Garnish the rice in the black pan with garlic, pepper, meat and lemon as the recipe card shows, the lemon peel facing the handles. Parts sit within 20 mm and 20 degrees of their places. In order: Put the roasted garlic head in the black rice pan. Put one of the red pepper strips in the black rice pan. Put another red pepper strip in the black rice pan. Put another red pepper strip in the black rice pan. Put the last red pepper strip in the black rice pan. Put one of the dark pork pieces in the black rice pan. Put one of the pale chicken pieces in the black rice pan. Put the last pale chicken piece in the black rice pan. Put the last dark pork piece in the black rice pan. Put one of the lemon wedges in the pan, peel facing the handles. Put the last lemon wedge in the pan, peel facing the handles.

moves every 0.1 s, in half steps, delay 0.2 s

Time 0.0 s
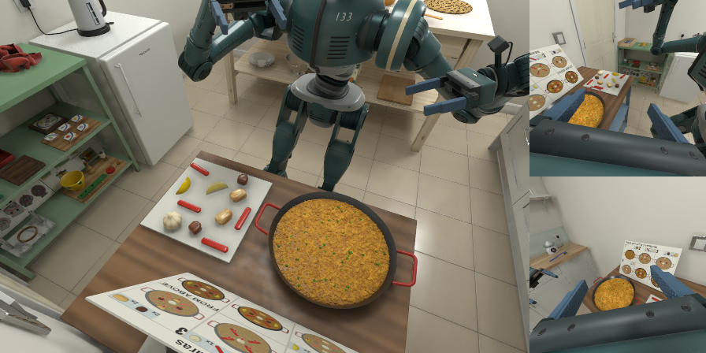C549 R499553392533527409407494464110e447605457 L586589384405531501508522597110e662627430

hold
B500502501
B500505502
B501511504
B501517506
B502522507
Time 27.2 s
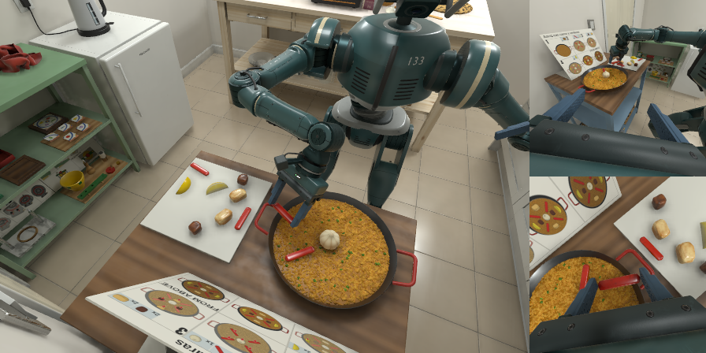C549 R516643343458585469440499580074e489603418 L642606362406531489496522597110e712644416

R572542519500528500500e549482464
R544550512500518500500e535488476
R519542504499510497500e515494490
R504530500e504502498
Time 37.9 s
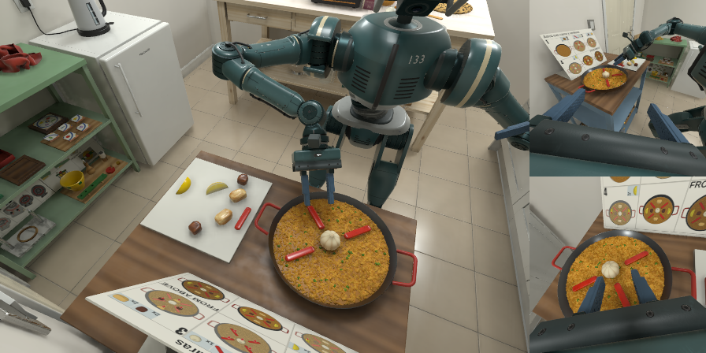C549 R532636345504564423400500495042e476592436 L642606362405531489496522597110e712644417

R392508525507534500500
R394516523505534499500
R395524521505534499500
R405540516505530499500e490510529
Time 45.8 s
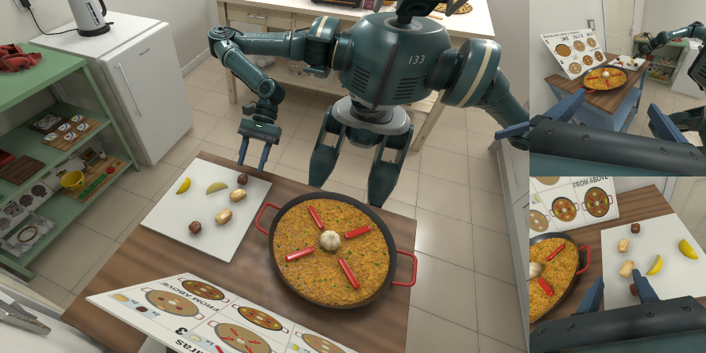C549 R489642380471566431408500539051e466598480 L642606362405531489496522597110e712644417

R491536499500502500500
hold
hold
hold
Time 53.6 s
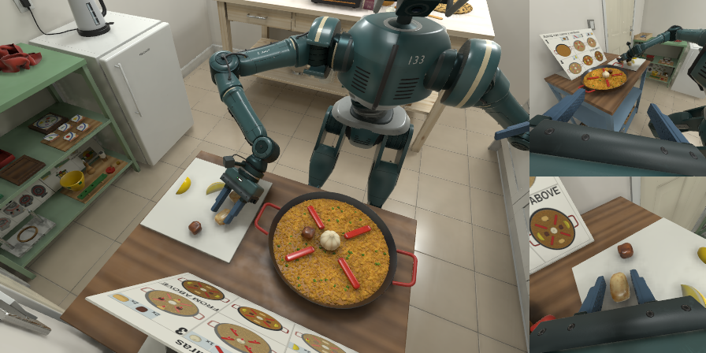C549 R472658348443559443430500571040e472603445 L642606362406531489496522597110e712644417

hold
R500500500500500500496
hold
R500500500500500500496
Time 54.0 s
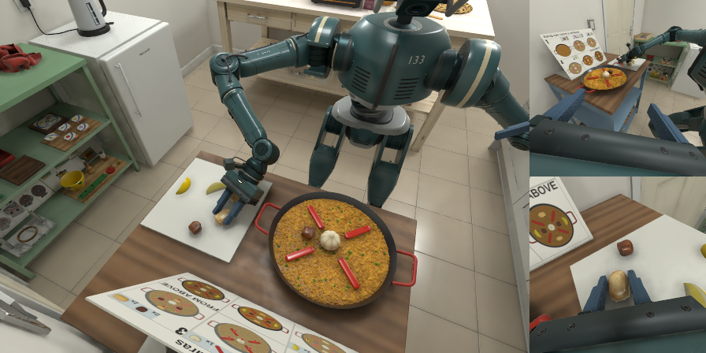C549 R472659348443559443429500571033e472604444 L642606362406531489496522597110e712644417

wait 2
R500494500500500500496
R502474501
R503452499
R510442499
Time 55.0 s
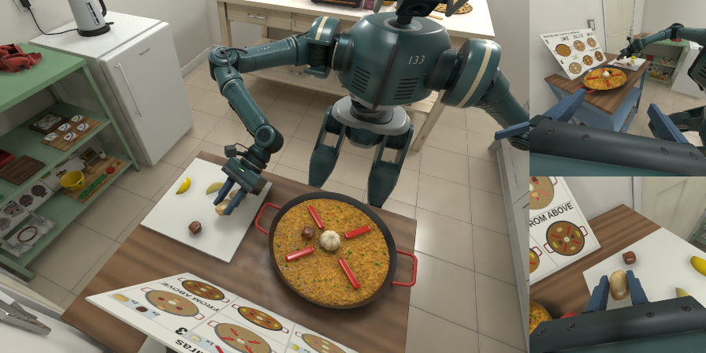C549 R474647348443559443429500571031e471600445 L642606362405531489496522597110e712644417

hold
R512492500500492500500
R526484499500484500500e497488510
R538484499500474500500e495486516
R548490498500468500500
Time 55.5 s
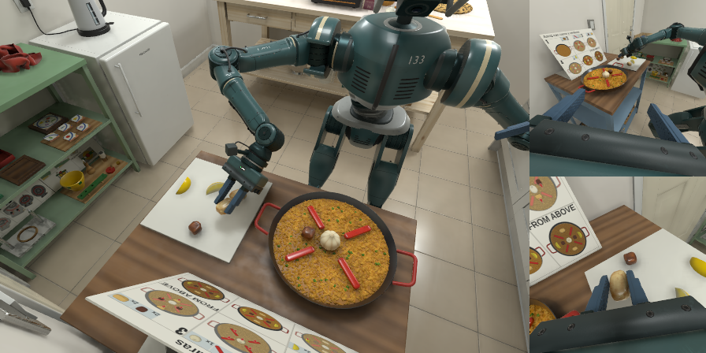C549 R475646348444559442428500569031e471599446 L642606362406531489496522597110e712644417

R551494495500464500500
R552494494500462500500
R553498496500462500500
R553498496498462499500
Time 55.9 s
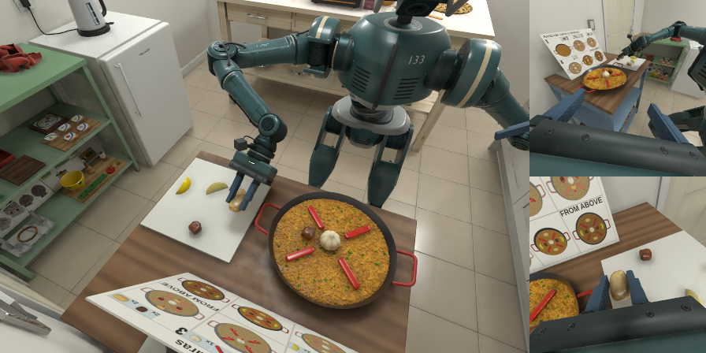C549 R484643348458559431414500552031e470597449 L642606362406531489496522597110e712644417

R553500496499462497500
R552500498501464498500e496490514
R552500498500464500500e499486506
R552498498500462500500e500492504
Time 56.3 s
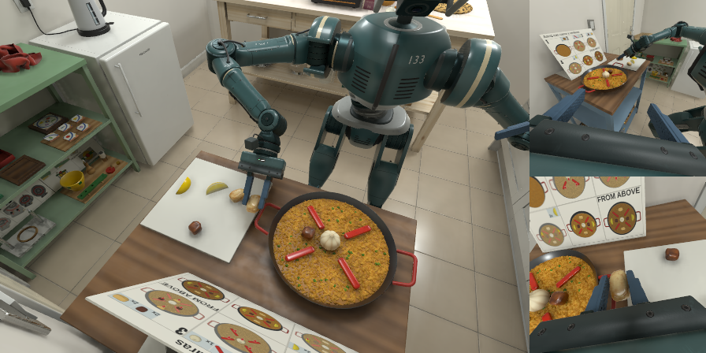C549 R496643347479559422403500526031e469597453 L642606362405531489496522597110e712644417

R554500499500462500500e499490506
R553502501500464500500 Le500502500
R554502499500464500500
R553500501500462500500
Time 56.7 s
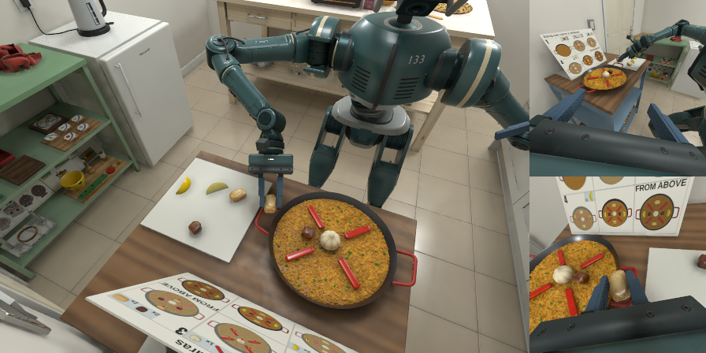C549 R507643347501559420400500498031e469595454 L642607362406531489496522597110e712645417

R552506503500462500500
R553502501500462500500
R555502502500462500500
R554504504500462500500e512476475
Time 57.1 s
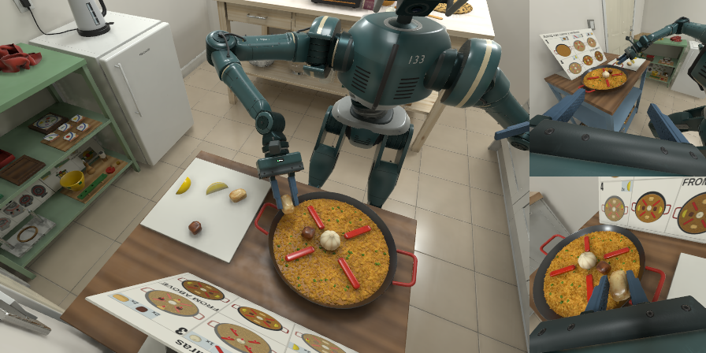C549 R519644347523560423404500471031e469591452 L642607362406531489496522597110e712644417

R552504503500464500500e507506476
R550504502500464500500e502532480
R553506505500462500500
R554508506498462499500
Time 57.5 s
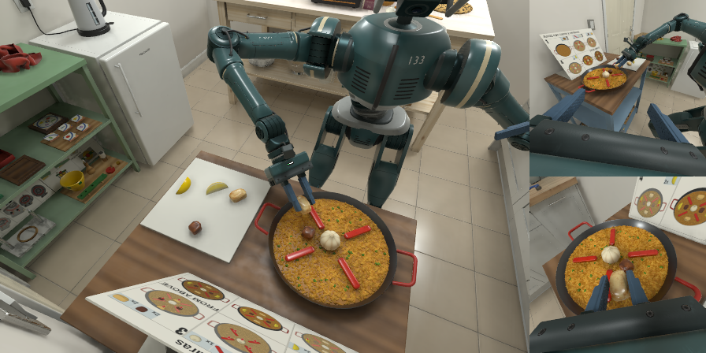C549 R530644348543560432416501446031e471588447 L642606362405531489496522597110e712644417

R553508505498462499500
R553512505500462500500
R553514505500462500500
R551518504498464499500
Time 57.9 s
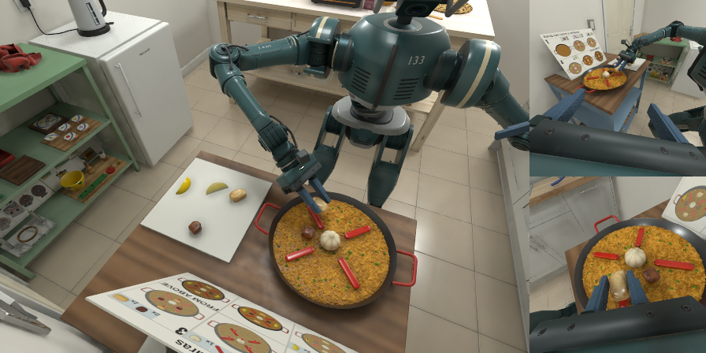C549 R541646349561559447434501425031e472598442 L642606362406531489496522597110e712644417

R545526503498470499500
R536532502500476500500
R523530500500486500500
R510522499
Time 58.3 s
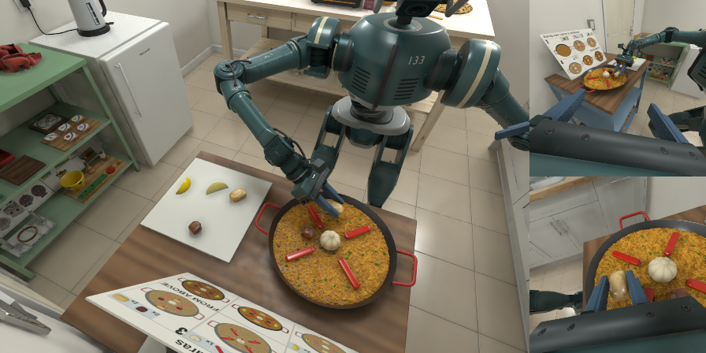C549 R552650350573558464455501411031e476606435 L642606362406531489496522597110e712644417

R503514499
R500506500500500500515
hold
hold
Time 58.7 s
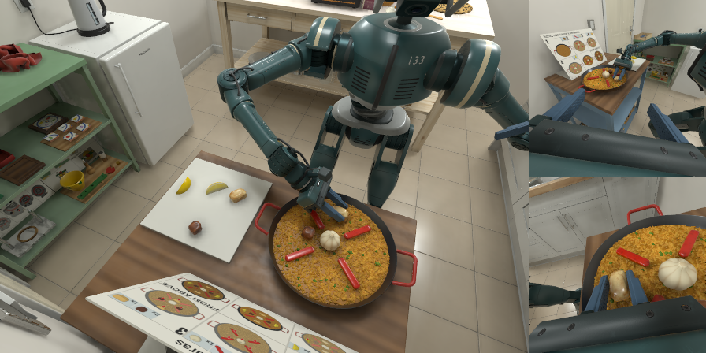C549 R555655350575558469461501408031e478610432 L642606362406531489496522597110e712644417

hold
hold
hold
R491478504500502500500
R475458506502504501500
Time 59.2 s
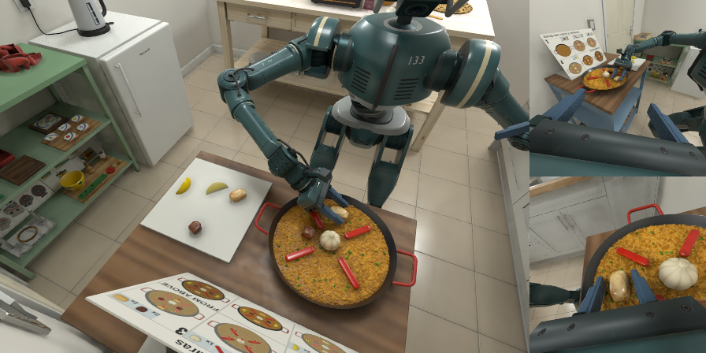C549 R555655350575558469461501408046e478610432 L642606362406531489496522597110e712644417

R445450514502512504500
R420458522503518506522e466460561
R402470528503524506500e466462573 Le499500502
R397480530505526508500e469470577
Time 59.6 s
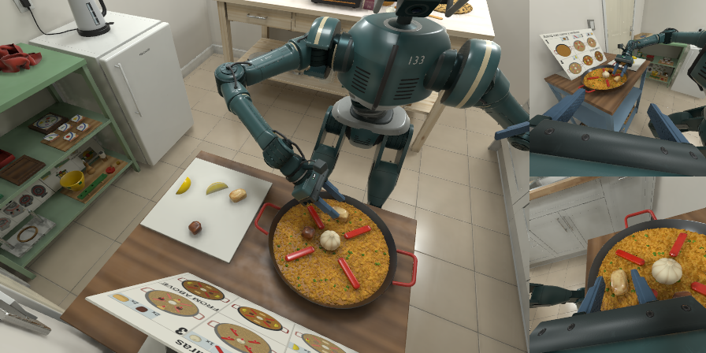C549 R549648351573559466457501410046e475606436 L642607362405531489496522597110e712644417

R394490530505526508500e476480576
R392492529505526508500
R392498529508528507500
R392502529508528507500
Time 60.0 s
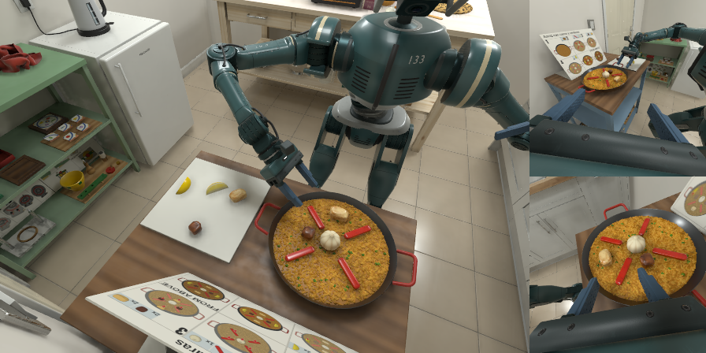C549 R528643357562564455441501419068e469599453 L642606362405531489496522597110e712644417

R392506529508528507500
R392510529508528507500
R395518529508528507500
R400526527508526507500
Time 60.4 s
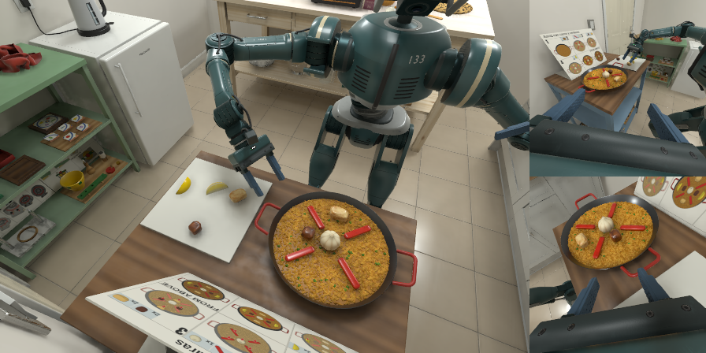C549 R504643364549569447426502433068e466598467 L642606362405531489496522597110e712644417

R430536517507518504500
R462542505503512502500e501502503 Le501500498
R487528499
R497508498
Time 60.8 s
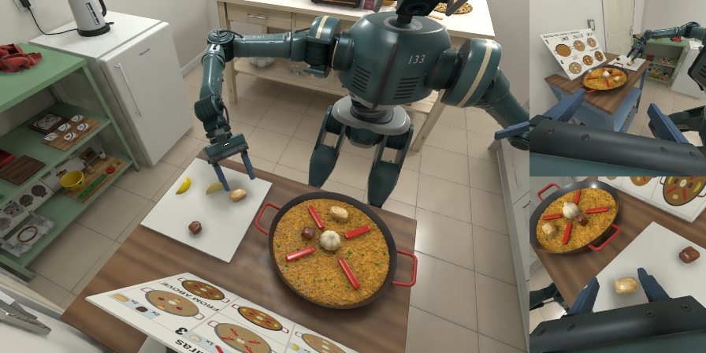C549 R484648369536574443415502448068e466599475 L642606362405531489496522597110e712644417

hold
hold
R505518496500498500496
R508534491500496500500
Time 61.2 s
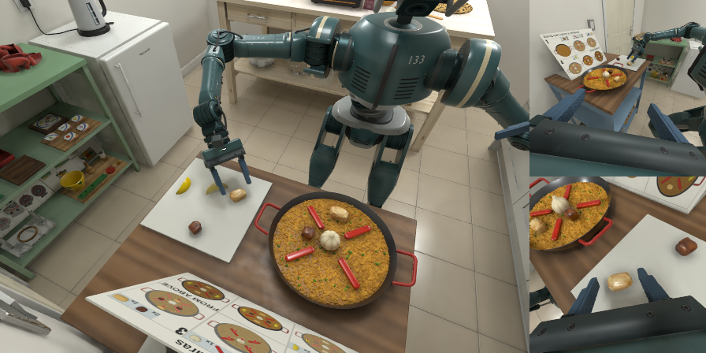C549 R483652369534574443414501450068e466599474 L642606362406531489496522597110e712644417

R505536491502496501496
R503524495500498500496
R501514498500500500496
R500506500500500500496
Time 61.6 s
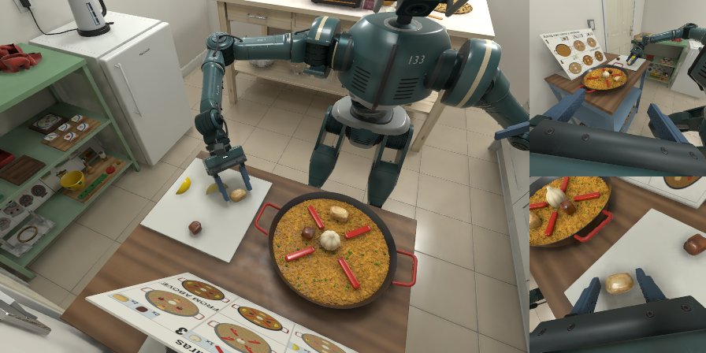C549 R484658367536575444415501448060e466600472 L642606362406531489496522597110e712644417

R500502500500500500496
R500500500500500500496
R499500502500500500496
R499500502500500500496
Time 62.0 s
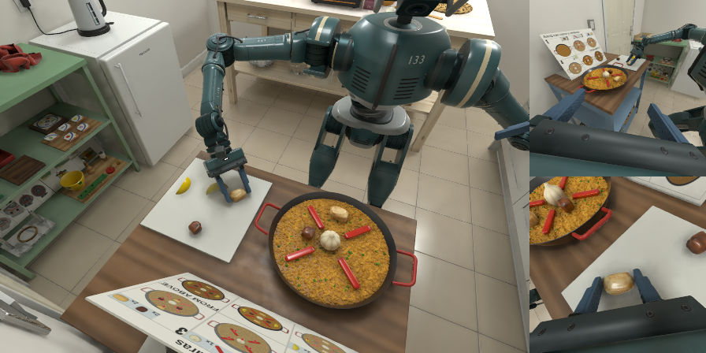C549 R484659367536574444415501448052e466601471 L642606362406531489496522597110e712644417

R500500500500500500496
hold
R500496500500500500496
R500476500
R501452498
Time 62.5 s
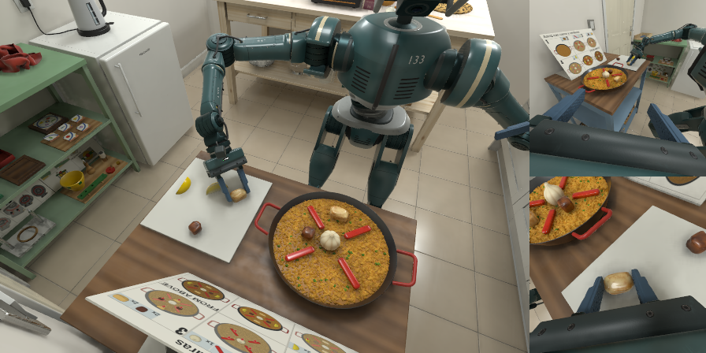C549 R484659367536574444415501448048e466601471 L642606362406531489496522597110e712644417

R507442492500500500496
R512446488
R509466489
hold
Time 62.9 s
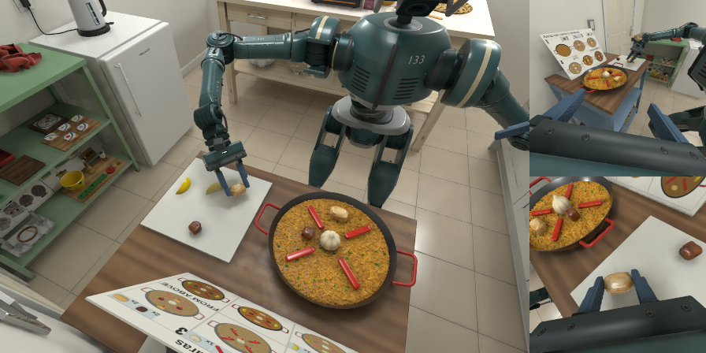C549 R484651367536574444415501448048e466599472 L642606362405531489496522597110e712644417

hold
hold
hold
R513490487500508500500
R527480470500516500500
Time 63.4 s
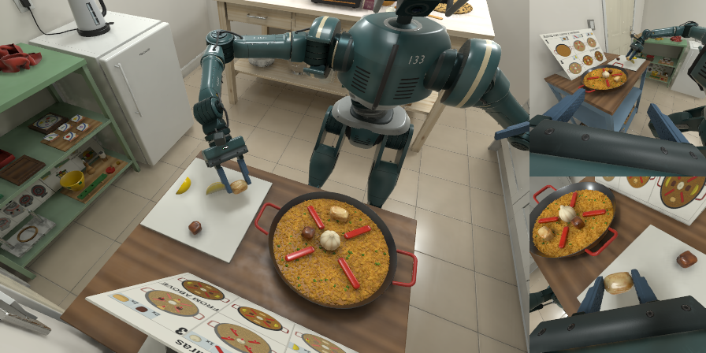C549 R485647365536574444415501448047e466598471 L642606362406531489496522597110e712644417

R548482447500526500500e504474458
R560490429500534500500e509464433
R566494420500536500500e515462419
R567498421500538500500e523466409
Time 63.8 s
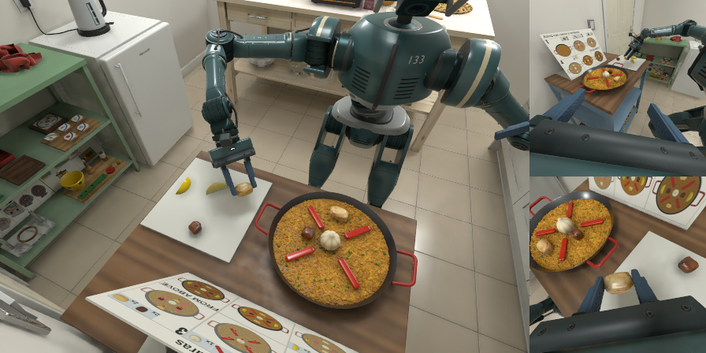C549 R491644359529575440409501458047e467595466 L642606362406531489496522597110e712644417

R567500421500538500500e533472401
R567500421500538500500
R565504422500540500500
R565506422500540500500
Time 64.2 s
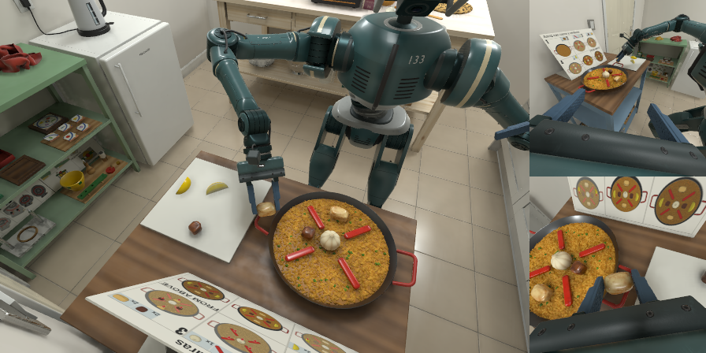C549 R505644342511575435401500484047e472588446 L642606362406531489496522597110e712644417

R566508420498538499500
R565510422498538499500
R564518424500538500500e599510403
R560524426500534500500
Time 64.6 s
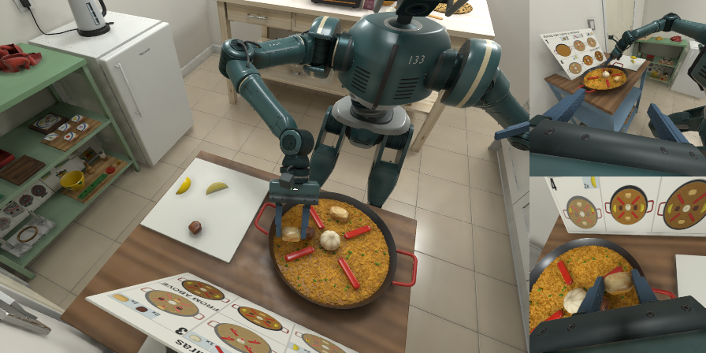C549 R519645325492575434401500512047e485587424 L642606362406531489496522597110e712644417

R547532440500528500500
R529536459500520500500
R511532477
R502526489
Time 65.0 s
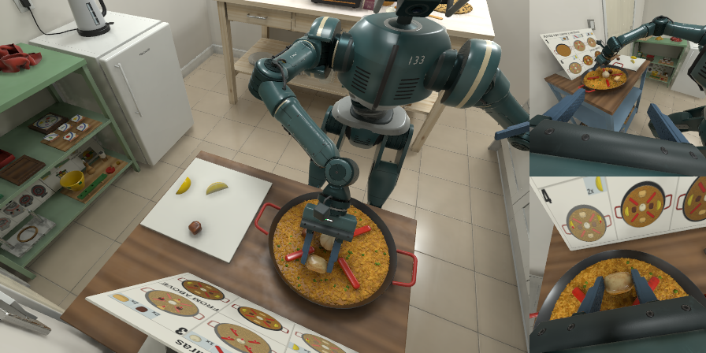C549 R532650310476575438407500536047e506591406 L642607362406531489496522597110e712644417

R499516497
R500508500500500500515
hold
hold
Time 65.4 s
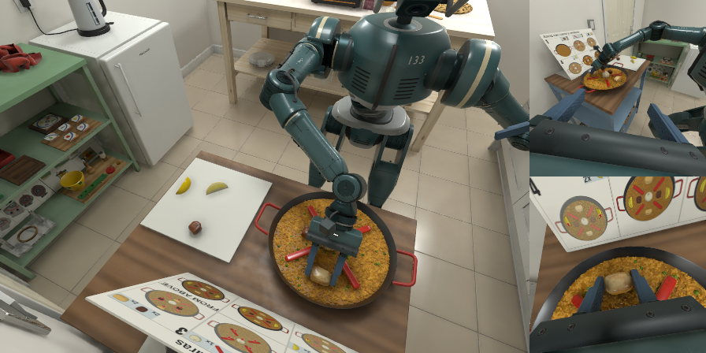C549 R533655306473575439408500540047e511595403 L642606362406531489496522597110e712644417

hold
hold
hold
R497476505500502500500
R487452513
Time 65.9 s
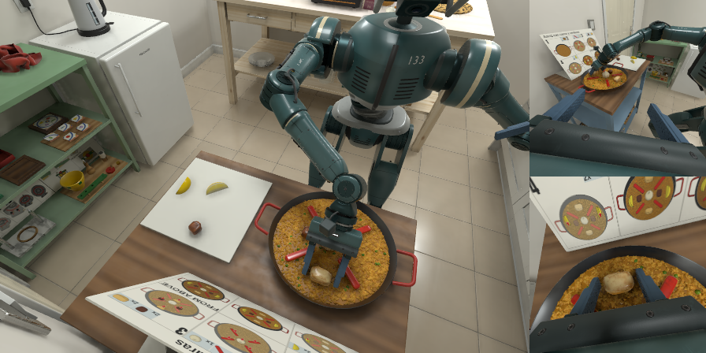C549 R534656306473575439408499540062e511595403 L642606362405531489496522597110e712644417

R459442529496508502500
R429450542494512503488
R411462545492516502500
R403474547494516503500e438474550
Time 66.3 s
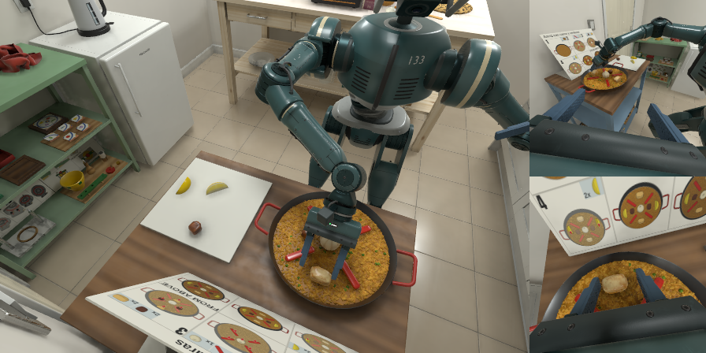C549 R530648310471574439409499542062e507590405 L642606362405531489496522597110e712644417

R398484547492516505500e442480552
R396488546492518505500e446490552
R396494546492518505500e452496550
R396496546491518507500
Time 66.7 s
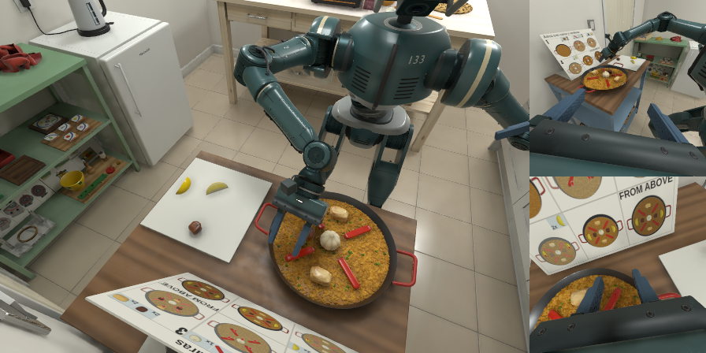C549 R509641320462569439415500552050e493585416 L642606362405531489496522597110e712644417

R397498544493518508500
R397504544494516506500
R396508543494516506500e465510547
R396514543493518508500e471508546
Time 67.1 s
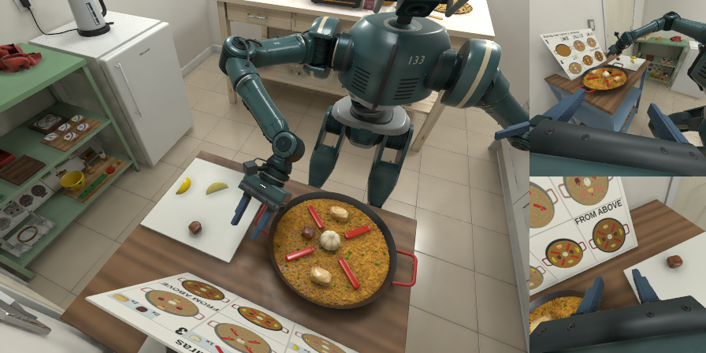C549 R487640329451564440422500563050e483585427 L642606362405531489496522597110e712644417

R399522541493516508500e476516537
R408532534494514506500e480524530
R432542520495510504500e489524514
R463548508499506502500
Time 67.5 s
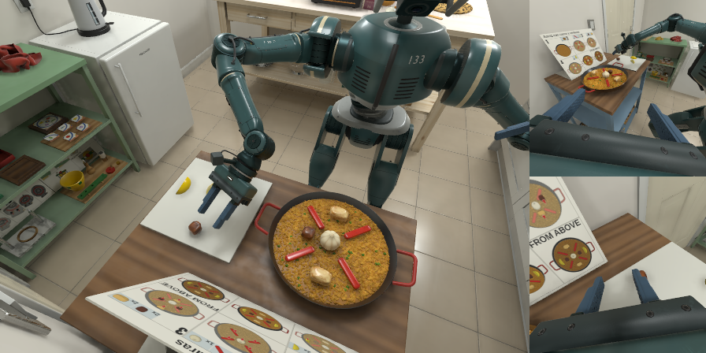C549 R465643338441559444431500572050e476588437 L642607362405531489496522597110e712644417

R486530501
hold
R500500500
hold
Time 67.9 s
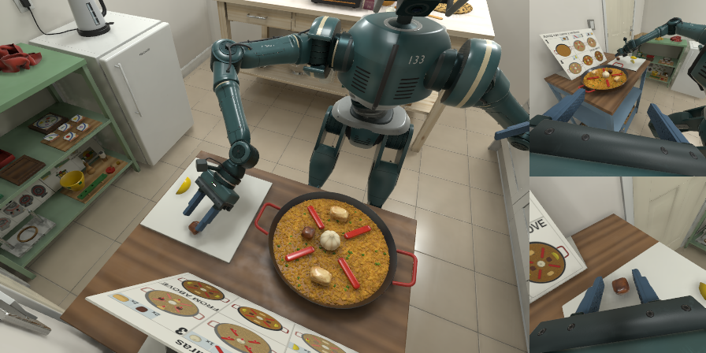C549 R455651341438557446434500576050e474592439 L642607362406531489496522597110e712644417

hold
hold
R500500500500494500496
R501502498500486500500
R499504497500478500500
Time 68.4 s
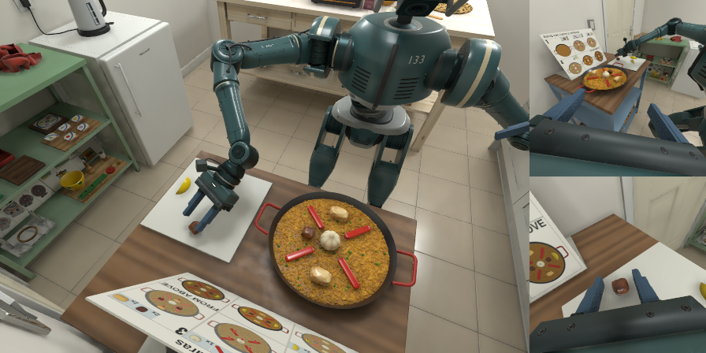C549 R455652341438557446434500575050e474592439 L642606362406531489496522597110e712644417

R498506496500472500496
R498508496500470500500
R500510496498472499500
R499518495498478499500
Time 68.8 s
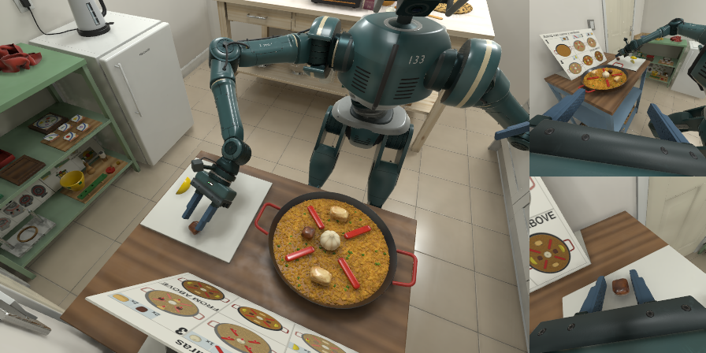C549 R455653340448557436422500563042e472593443 L642606362405531489496522597110e712644417

R496526495500488500500
R498524496
R499518497500498500496
R501512498
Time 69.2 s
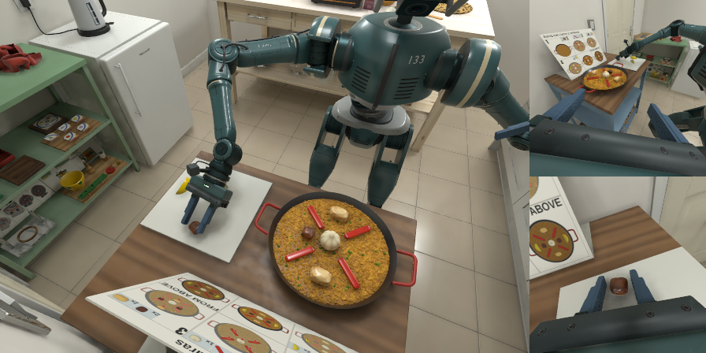C549 R454657339457557430415500552042e471595447 L642606362406531489496522597110e712644417

R500506500500500500496
Re501496498
R500500500500500500496
hold
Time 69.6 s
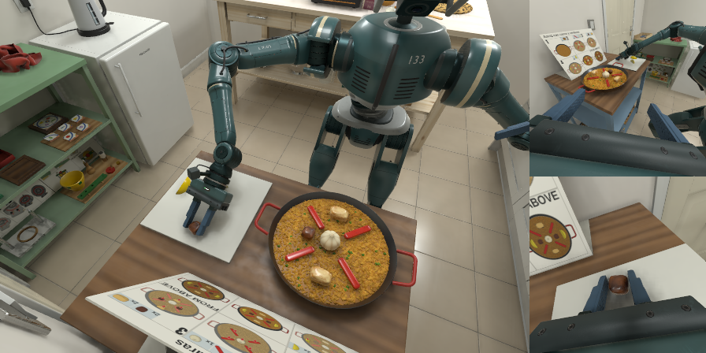C549 R454659339457557429414500552035e471597446 L642606362406531489496522597110e712644417

R498500499500500500496
hold
R500496500
R502474501500500500496
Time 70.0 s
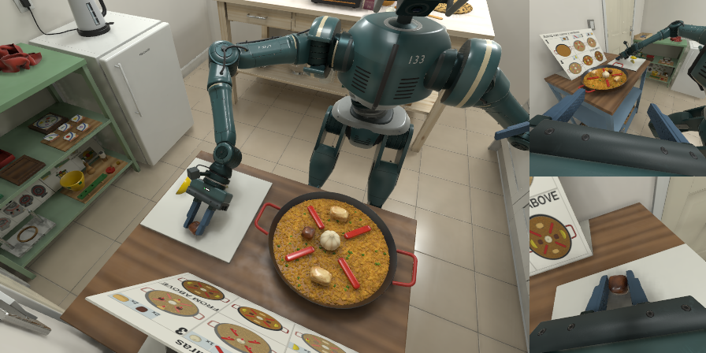C549 R454659339458557429414500552031e471596446 L642606362406531489496522597110e712644417

R502452501
R510442499e500466507
R516446496e502468504
R514466496e502482501
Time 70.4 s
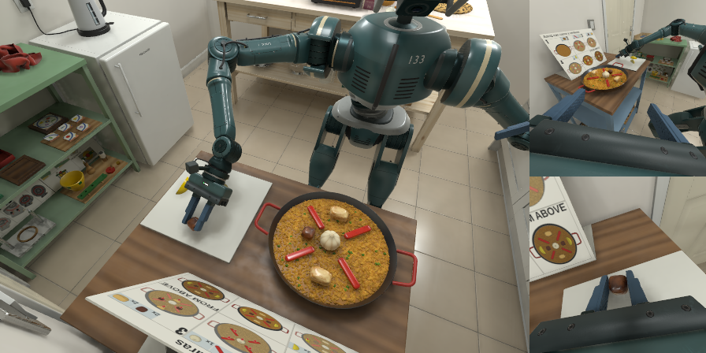C549 R454652339458557429414500552030e471594447 L642606362405531489496522597110e712644417

Re501494498
hold
hold
R511478502
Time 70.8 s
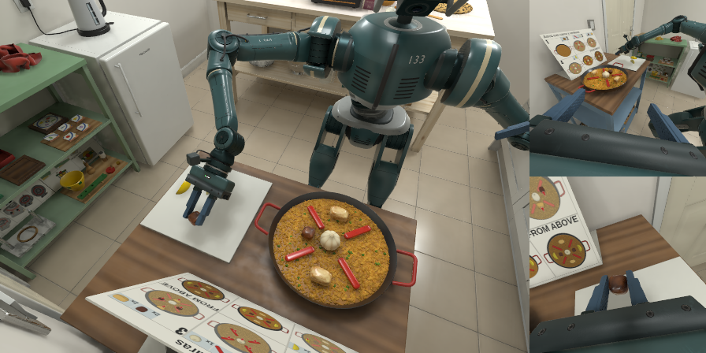C549 R457646339458557429414500552030e471589447 L642606362406531489496522597110e712644417

R528456503
R561452499500498500500
R593462492500496500500e512476479
R609474485500496500500e519476465
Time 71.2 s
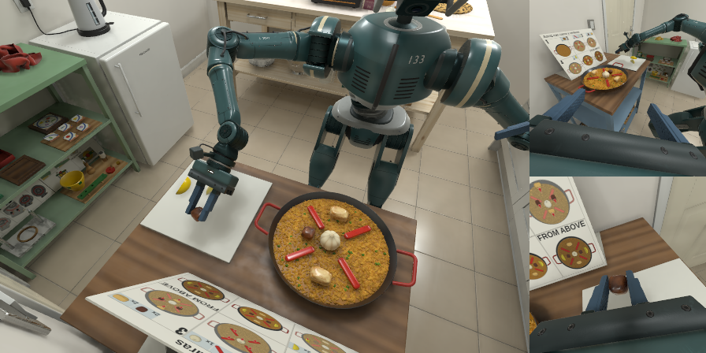C549 R461641339458556429414500551030e471587448 L642606362406531489496522597110e712644417

R611482484500496500500e523484453
R612490483500496500500e525488450
R612494483500496500500e531488444
R613498481500496500500e538488439
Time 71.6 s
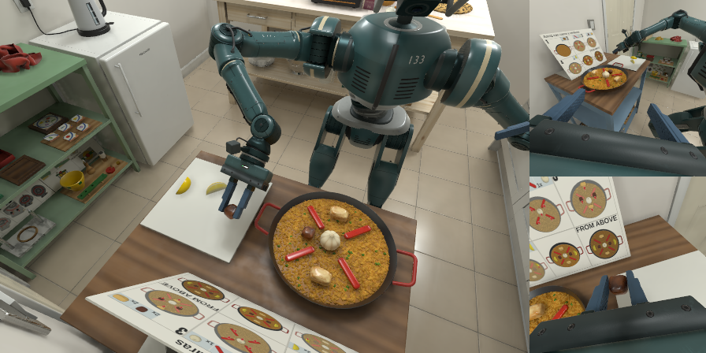C549 R484635336460556428413500549030e474583442 L642606362406531489496522597110e712644417

R613500481500496500500e541494438
R612504480500496500500e548496435
R612506480500494500500e551498437
R612510480500494500500e559502435
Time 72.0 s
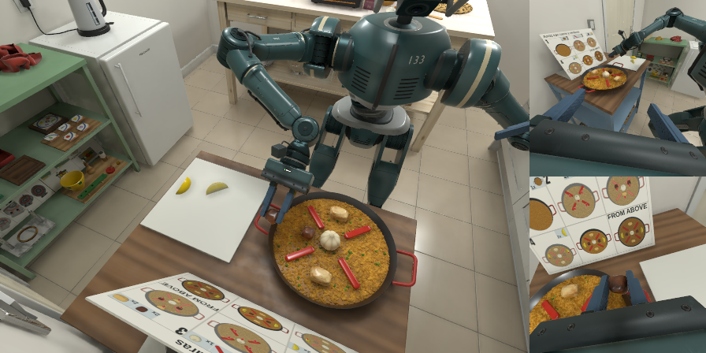C549 R508635332461556427411500546030e482581429 L642606362406531489496522597110e712644417

R610512479500496500500e562506439
R611516477500496500500e569512438
R608524478500496500500e574516441
R603534475498496499500
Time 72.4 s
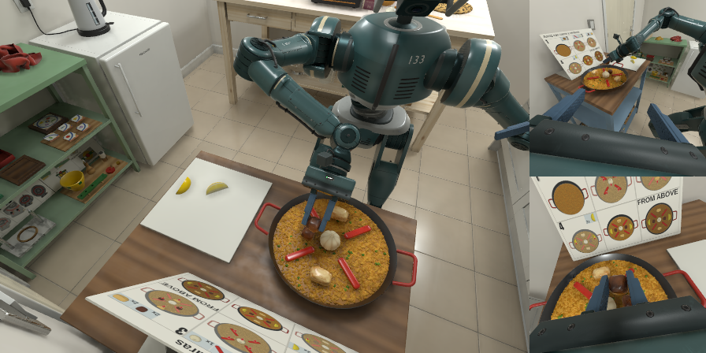C549 R532637328464556426410499543030e495581415 L642607362406531489496522597110e712644417

R593548476498496499500
R564558478500496500500
R535560484
R513546489
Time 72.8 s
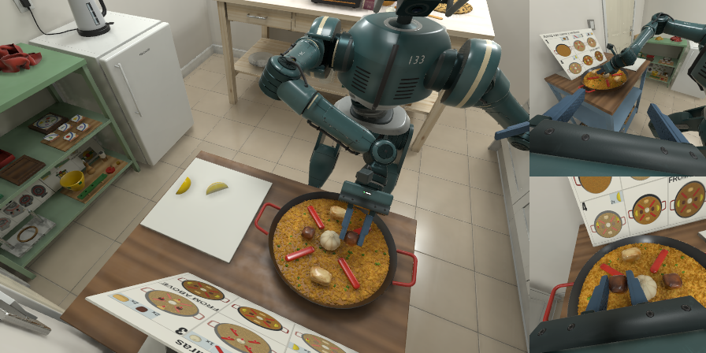C549 R553646323466556424409500541030e511587404 L642606362406531489496522597110e712644417

R503530495
R499516497
R498508499500500500512
hold
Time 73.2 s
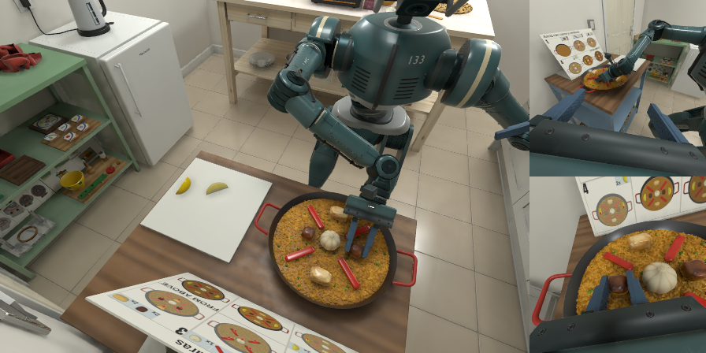C549 R556655321467556424408500540030e516594400 L642606362406531489496522597110e712644417

hold
hold
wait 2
R499474502e502476501
R498446508500502500500
